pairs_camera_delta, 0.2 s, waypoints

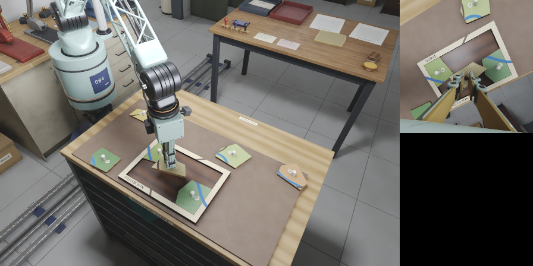R -107 96 981, -1 69 72, 37 68 -64, 13. Base. Camera 882, 1 -70 -72

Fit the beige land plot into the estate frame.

position x=-16 y=+33 z=-23 rotation rx=-0.9 ry=+8.6 rz=+8.7 grip=-13 | base forward=+0 left=+0 turn_left=+0.0
